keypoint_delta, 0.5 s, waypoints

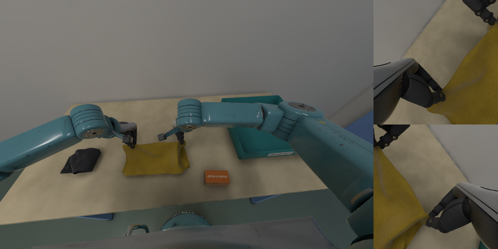R -27 450 285, 7 98 -18, -32 20 93, 0, tips 14 35 125, 17 50 125, 6 45 63. L -221 450 266, -3 98 -20, -12 -20 -97, 0, tips 15 -37 125, 17 -51 126, 6 -45 63. Base. Head -5 51. Camera 1345, 0 77 63, 100 0 0

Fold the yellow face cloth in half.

R499550573487508538487501539t504534485i506468482m500500500 L489549571506509541506502541t504467484i507532482m500500500 B500500500
